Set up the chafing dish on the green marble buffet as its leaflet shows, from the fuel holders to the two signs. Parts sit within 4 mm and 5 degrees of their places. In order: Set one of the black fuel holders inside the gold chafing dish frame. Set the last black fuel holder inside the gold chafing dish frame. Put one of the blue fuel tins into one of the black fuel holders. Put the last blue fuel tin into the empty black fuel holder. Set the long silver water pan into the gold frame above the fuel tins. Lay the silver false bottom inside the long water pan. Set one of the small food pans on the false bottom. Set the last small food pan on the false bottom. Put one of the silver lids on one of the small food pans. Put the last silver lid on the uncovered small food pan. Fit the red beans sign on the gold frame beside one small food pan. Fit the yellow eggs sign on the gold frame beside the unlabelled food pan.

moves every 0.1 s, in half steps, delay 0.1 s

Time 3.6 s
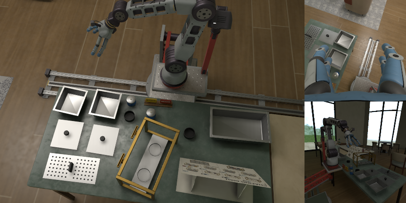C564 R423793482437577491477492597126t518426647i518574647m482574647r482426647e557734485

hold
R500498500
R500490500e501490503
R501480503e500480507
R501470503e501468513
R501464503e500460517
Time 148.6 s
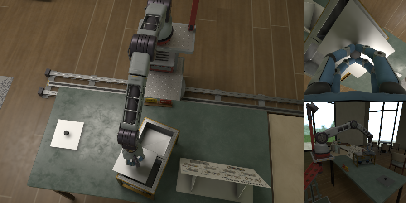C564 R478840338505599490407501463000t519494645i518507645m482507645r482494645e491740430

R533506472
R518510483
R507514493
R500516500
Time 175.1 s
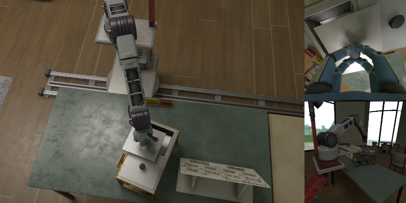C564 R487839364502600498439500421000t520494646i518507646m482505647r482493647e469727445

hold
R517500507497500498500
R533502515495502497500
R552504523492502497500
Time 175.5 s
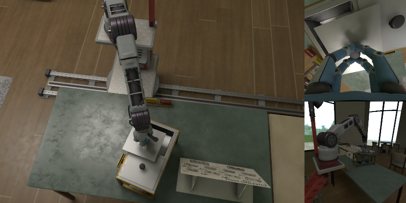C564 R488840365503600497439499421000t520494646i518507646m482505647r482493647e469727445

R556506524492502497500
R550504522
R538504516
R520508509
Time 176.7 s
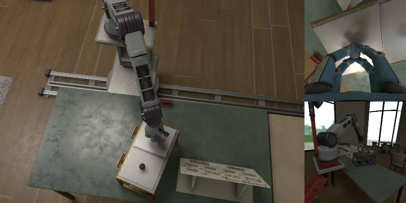C564 R501845371504600495438498422000t520494645i518507646m482505647r482494647e476726447

R503508495506500502500
R501504498503500502500
R501502498
hold
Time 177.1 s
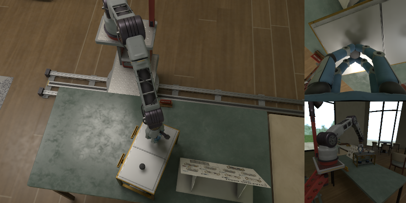C564 R502846370502600499438501422000t520494645i518507646m482505647r482493647e477730446

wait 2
Rt499505498i500491496m500489495r500512495
Rt499503499i500493497m500491496r500509496
Rt499502499i500495498m500493497r500508497
Rt499502499i500496498m500494497r500507497
Rt499499500i500499499m500498498r500503498
Rt499493500i500506500m500506499r500495499
Rt499490501i500510501m500511500r500490500
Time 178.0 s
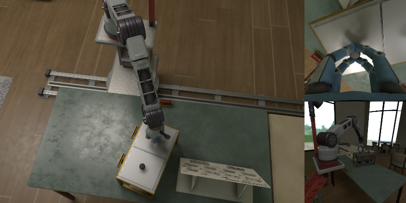C564 R502846370502600499438500422000t520492646i518508646m482506647r482493647e477730446

Rt499490501i500510501m500512500r500489500
Rt499493501i500508501r500490501
Rt500498500i500503500m500504500r500495500
Rr500499500
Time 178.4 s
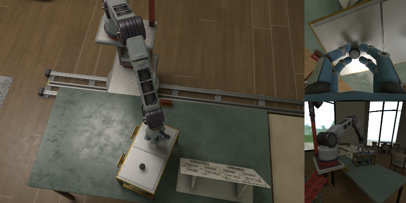C564 R502846370502600499438500422021t518481647i518518647m482518646r482482647e477730445

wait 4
R500478500
R501458506500498500500t500499500i500501500m500501500r500499500
R506448531498494499500
R514462562499490497500
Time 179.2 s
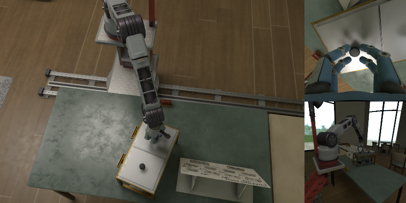C564 R502842371502600499438500421021t519481647i518518647m482518646r482482647e477727447

R520486588498486496500
R522514599498482496500
R525532603498480496500
R526538602497478493500
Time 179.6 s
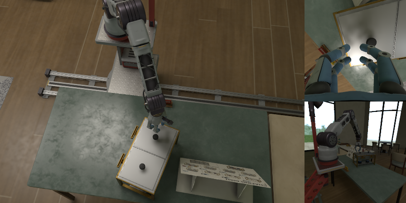C564 R505839386504600498446500416022t519481647i518519647m482519646r482481647e478715456

R528540601498478492500
R531540601498478489500
R538542598497478486500
R540540594497478483500
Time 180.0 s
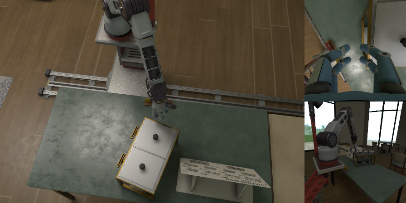C564 R511847407510599497459501409022t519481647i518519647m482519646r482481647e482710462

R538538583496480485500
R531536572493482488500
R521536562493484493500
R511538558494484498500
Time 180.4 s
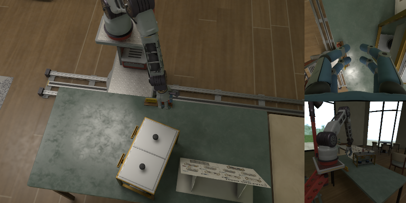C564 R519854424521598495473501404022t519481647i518519647m482519646r482481647e486709465

R503542557496486502500
R497546558498488506500
R494548559501488506500
R495548554504490505500
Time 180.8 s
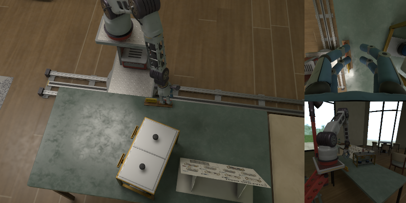C564 R520863436520598494482498402022t519481647i518519647m482519646r482481647e492712466

R496544541502492504500
R498538528503494502500
R500528517502496501500
R501522510502496501500
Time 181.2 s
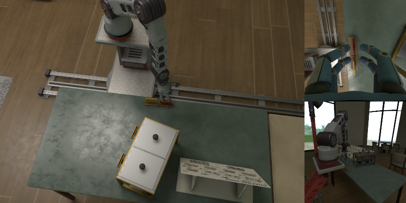C564 R520871445518598497488499401022t519481647i518519647m482519646r482481647e497717464

R501512506
R500506500
hold
hold
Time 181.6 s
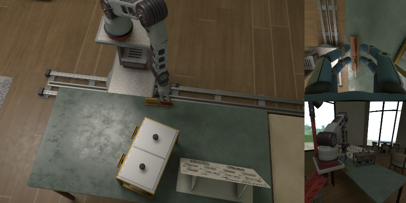C564 R520874446517598498490500400022t519481647i518519647m482519646r482481647e499720463

hold
R502520501
R506540502
R508558503501500498500
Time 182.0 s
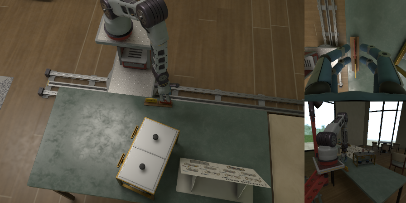C564 R520877446517598498490500400022t519481647i518519647m482519646r482481647e499721462

R506560502
R504554498
R504540498
R503522499
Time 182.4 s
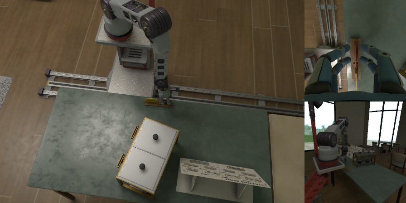C564 R521888446518598498490500400022t519481647i518519647m482519646r482481647e503731457

hold
hold
Rt500502500i500498500m500499500r500502500
Rt500505500i500494500m500495500r500505500
hold
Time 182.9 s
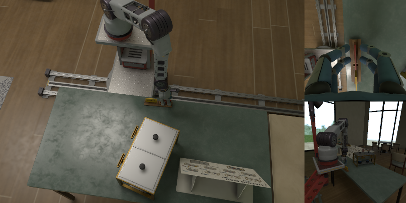C564 R521890446518598498490500400022t519481647i518519647m482519646r482481647e504734456

Rt500505500i500494500m500495500r500505500
Rt500505500i500494500m500495500r500505500
Rt500505500i500494500m500495500r500505500
Rt500505500i500494500m500495500r500505500
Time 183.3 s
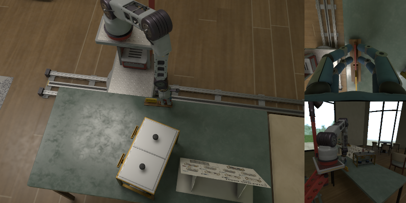C564 R521890446518598498490500400008t519487647i518512647m482513647r482487647e504734456

Rt500505500i500494500m500495500r500505500
Rt500501500i500499499m500495500r500505500
Rt500501500i500497499m500499500r500501500
Rt500507497i500488495m500491496r500509496
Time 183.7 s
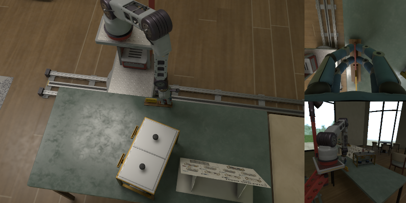C564 R521890446518598498490500400002t519491647i518509648m482509647r482491647e504734456

Rt500513493i500480490m500483491r500517491
Rt500517491i500475486m500477487r500523487
Rm500478488
R500488500500502500500
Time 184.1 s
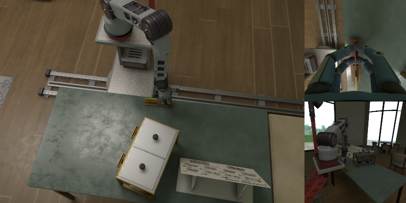C564 R521890446518598498490500400000t519492646i518507647m482507646r482493646e504734456

R500468500m500479489
R498444499500506500500
R495426497500514500500
R488418492500522500500
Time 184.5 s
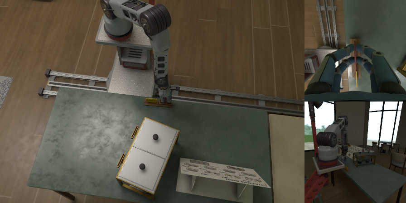C564 R521882446518598498487500401000t519492646i518507647m482507646r482493646e503729459

R482420488500524500500
R473428482500526500500
R469432474498528499500
R459440468498530499500
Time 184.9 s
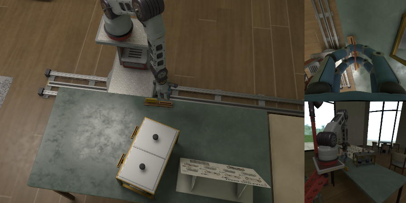C564 R517866443518598494470500405000t519492646i518507647m482507646r482493646e495714465

R451446462500532500500
R440456460501534498500
R434462455501536498500
R428472454502538501500
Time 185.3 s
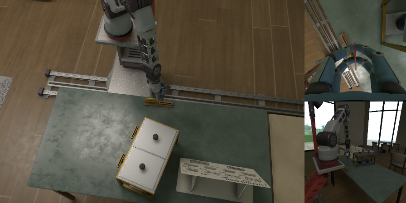C564 R507856435517598490449500414000t519492646i518507647m482507646r482493646e484705468

R424480451502540501500
R425488450502542501500
R428490446502542501500
R434490444500540500500
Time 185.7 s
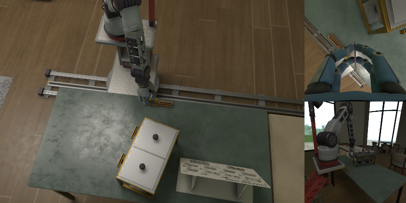C564 R492852425513598487428501431000t519492646i518507647m482507646r482493646e473702467

R436488440500540500500
R440490438500540500500
R445490434500540500500
R450488430500540500500
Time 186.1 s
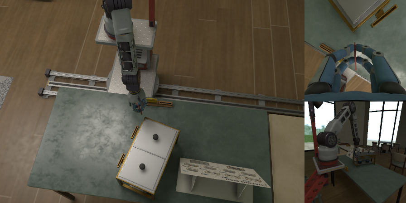C564 R479850413509598484411501454000t519492646i518507647m482507646r482493646e465703464

R453488427500540500500
R455488424499542502500
R458488419499542502500
R463486415499540502500
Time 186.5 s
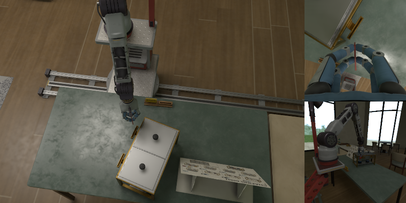C564 R469847398504598482402501480000t519492646i518507647m482507646r482493646e460705460

R468488411500540500500
R473488404500540500500
R473488400500540500500
R477488395500540500500
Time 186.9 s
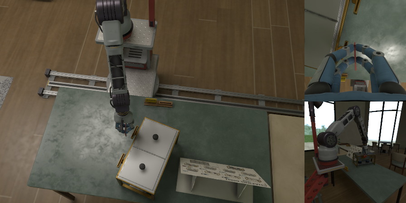C564 R462845379499598482400500508000t519492646i518507647m482507646r482493646e457711454

R478488393500538500500
R478492401499532502500
R479498413497526501500
R486506435498518499500
